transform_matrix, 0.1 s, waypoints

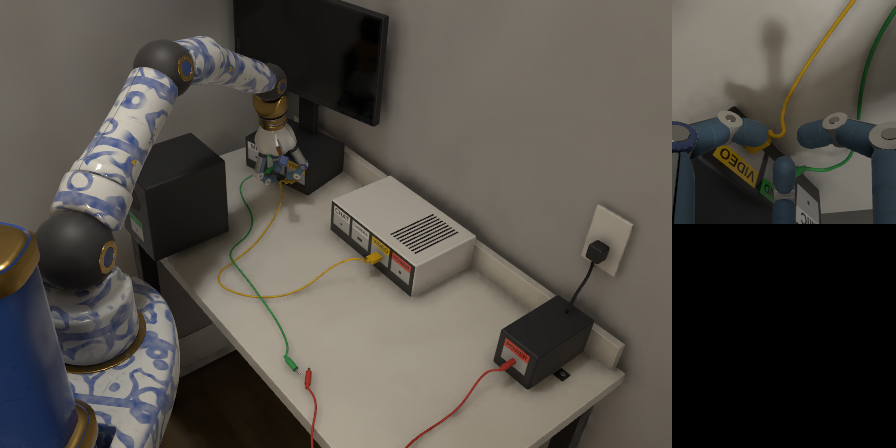R 663 -194 73, 13 -7 -99, 16 99 -5, 26, tips 0 -22 134, 17 10 133, -17 10 133. Base. Camera -695 -415 1000, 79 5 -61, 10 -99 4
matrix: -0.979 0.163 0.125 0.663 0.155 0.985 -0.073 -0.194 -0.135 -0.052 -0.989 0.073; gripper: 0.026; thumb: 0.000 -0.022 0.134; index: 0.017 0.010 0.133; middle: -0.017 0.010 0.133
base: 0.000 0.000 0.000

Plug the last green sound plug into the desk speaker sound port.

matrix: -0.782 0.617 0.089 0.613 0.615 0.787 -0.049 -0.202 -0.100 0.016 -0.995 0.080; gripper: 0.024; thumb: 0.000 -0.020 0.132; index: 0.017 0.009 0.133
base: -0.001 0.000 0.000
